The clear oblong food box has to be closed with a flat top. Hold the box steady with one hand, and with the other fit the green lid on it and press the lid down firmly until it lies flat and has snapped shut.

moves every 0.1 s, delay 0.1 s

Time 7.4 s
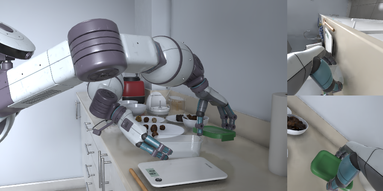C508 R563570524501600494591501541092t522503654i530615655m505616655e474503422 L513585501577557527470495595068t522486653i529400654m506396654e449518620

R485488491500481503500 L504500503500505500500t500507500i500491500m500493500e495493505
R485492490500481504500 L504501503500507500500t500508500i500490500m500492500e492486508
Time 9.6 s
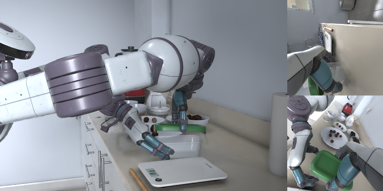C508 R531564505496599487493513599092t522503654i530615655m505616655e468520402 L515585502581557514486495599071t521487653i530397654m506395654e444511625

R499518500502498501500t500528499
R499513500i500482500m500488499
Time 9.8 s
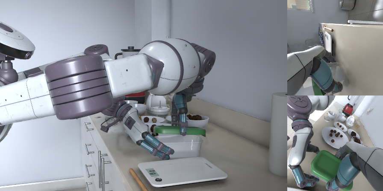C508 R530567506495599488491512599092t522503654i530615655m506616655e468521401 L515585502581557514486495599071t521487653i530397654m506395654e444511625

R497508500t501529499
R494504499500500499500
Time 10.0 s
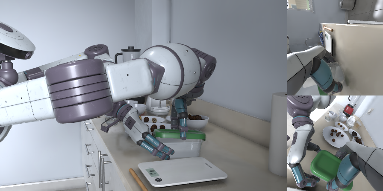C508 R530570506495599489491510599092t521503654i530615655m506615654e468522401 L515585502581557514486495599071t521487653i530397654m506395654e444511625

R496501496
R498501494501500499500
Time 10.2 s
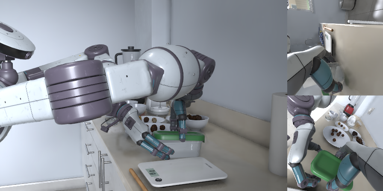C508 R530571505495599489491511599091t521503654i530614655m506615654e468523400 L515585502581557514486495599071t521487653i530397654m506395654e444511625

R500502494504500499500
R500504496507500499500
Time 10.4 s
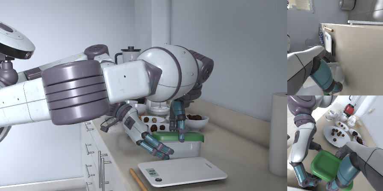C508 R529571504496599489491510599091t521503654i530615655m505615654e467523399 L515585502581557514486495599071t521487653i530397654m506395654e444511625

R500507497508500499500 L501500501
R500509498508500498500
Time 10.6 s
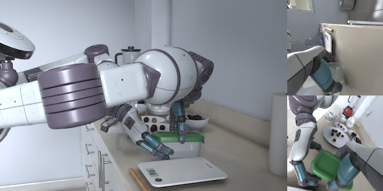C508 R529572504497600494491505599091t521503654i530615655m505616654e466525396 L515585502581557514486495599071t521487653i530397654m506395654e444511625

R500509500
R500510500
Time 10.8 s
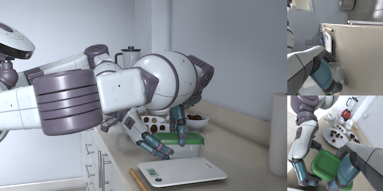C508 R529574504499600500491500600091t521503654i530615655m506616654e464527394 L515585502581557514486495599071t521487653i530397654m506395654e444511625

R501512501
R501514500 L501500501500500500500
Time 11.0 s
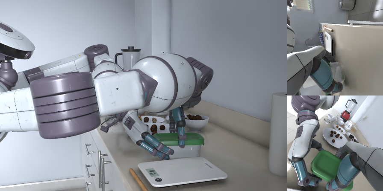C508 R529574504500600502491498600091t521503654i530615655m506615654e464528393 L515585502581557514486495599071t522487653i530397654m506395654e444512625

R501514499
hold
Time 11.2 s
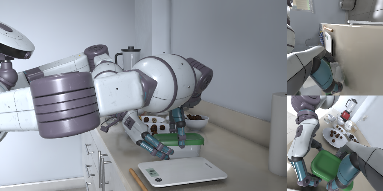C508 R529574504500600502491498600092t521503653i530614655m506615654e464528393 L515585502581557514487495599071t522487653i530397654m506395654e444512625

Rt501528499i500484501m500490500
hold
Rt501521500i500488501m500493500 Lt500486499i500510499m500506499
R501511499t500507500i500496500m500497500 Lt500495500i500503500m500502500
R501509499t500500501i500501500m501500500 Lt500501500i500499500m500499500
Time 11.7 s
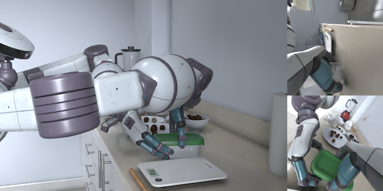C508 R529575504500600502491498600092t521503653i530614655m505615654e464528393 L515585502581557514487495599071t522487653i530397654m506395654e444512625

R501507499t500499500m500501500
R501503499 Lt500501500m500499500
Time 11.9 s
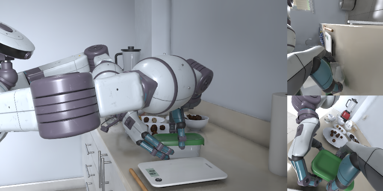C508 R529576504499600501491499600095t521501653i530616654m506616654e464528393 L515585502581557514487495599074t522489653i530395654m506393655e444512625

R500499500t500499500i500500501m500501500 L500500500t500501500i500499500
R500497500t500497500i500502500m500503500 Lt500503500i500497500m500497500
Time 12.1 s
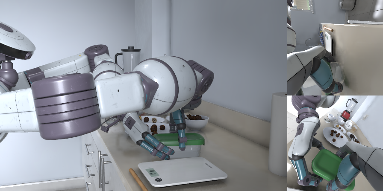C508 R529576504499600501491499600096t521500653i530617654m506617654e464528393 L515585502581557514487495599075t522489653i530395654m506393655e444512625

R500497500t500493500i500506500m500506500 Lt500507500i500493500m500493500
R500496500t500491500i500506500m500509500 L499500500t500509500i500491500m500491500
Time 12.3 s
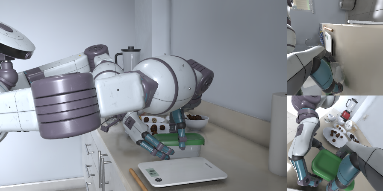C508 R529575504499600501491499600100t521498653i530618655m506619654e464528393 L515585502581557514486495599078t522491653i530393654m506391655e444511625

R500490500t500491499i500506500m500510500 L495497499t500511500i500490500m500490500
R500482500t501493499i500504500m500507501 L490493498t500511500i500490500m500490500
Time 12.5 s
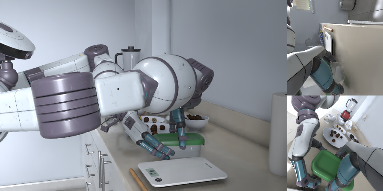C508 R529575504499600501491499600109t521493653i530623655m506623654e464528393 L515585502581557514486495599088t522495653i530388654m506386655e444511625

R500473500i500506499 L484487497t500510500i500492500m500491500
R500467500 L480483496i500495500m500495500
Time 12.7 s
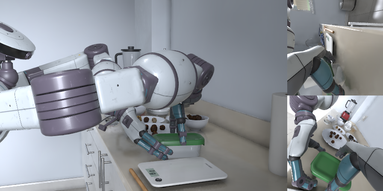C508 R529570504499600501491499600119t521487652i530627655m506630654e464526393 L512583502581557514486495599105t522504653i530379655m506378655e444510626

R500460500e501488505 L477477496i500498500m500499500
R500458501e501487506 L476473495500500500500
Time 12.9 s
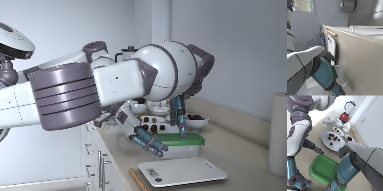C508 R529563504499600501491498600119t522486652i530628654m506630655e463524394 L508579501581557514486495599112t522509653i530376654m506375655e443508626

R500464501e501487506 L475468495
R500474500e501490505 L475468495
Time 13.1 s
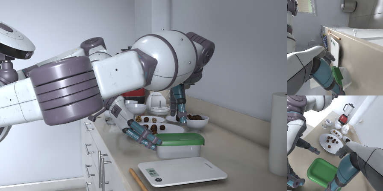C508 R529556504499600502491498600119t522486652i530628654m506630655e464521395 L504575500581557514486495599112t522509653i530376654m506376655e440503626

R501486500e501496503 L481470496
Re500498501 L486479497
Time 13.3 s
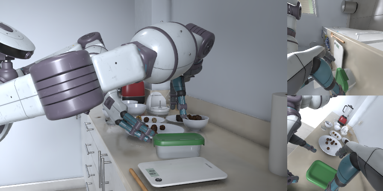C508 R529550504499600501491498600119t522486652i530628654m506630655e464519396 L499568500581557514487495599112t522509653i530376654m506376655e438497626

R501501500 L494489498
L498497500
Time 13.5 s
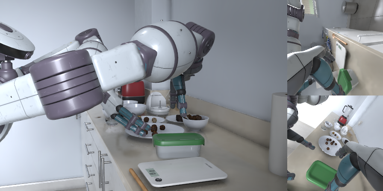C508 R529549504499600501491499600119t522486652i530628654m506630655e464519396 L495562499581557514486495599112t522509653i530376654m506376655e435493625

hold
hold
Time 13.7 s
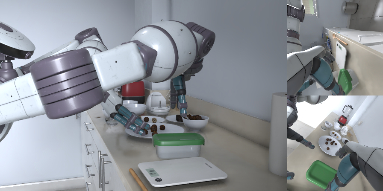C508 R529549504499600501491499600119t522486652i530628654m506630655e464518396 L495562499581557514486495599112t522509653i530376654m506376655e435492625

hold
hold
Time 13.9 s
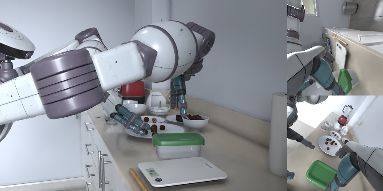C508 R529549504499600501491499600119t522486652i530628654m506630655e464518396 L495562499581557514486495599112t522509653i530376654m506376655e435492625

hold
hold
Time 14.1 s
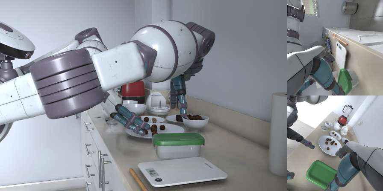C508 R529549504499600501491499600119t522486652i530628654m506630655e464518396 L495562499581557514486495599112t522509653i530376654m506376655e435492625

hold
hold
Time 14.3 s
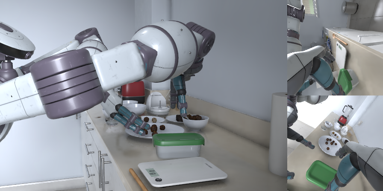C508 R529549504499600501491499600119t522486652i530628654m506630655e464518396 L495562499581557514486495599112t522509653i530376654m506376655e435492625

hold
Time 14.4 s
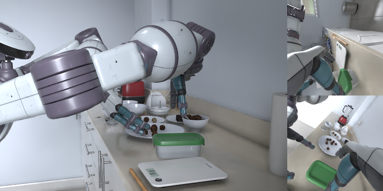C508 R529549504499600501491499600119t522486652i530628654m506630655e464518396 L495562499581557514486495599112t522509653i530376654m506376655e435492625

hold
hold
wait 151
done
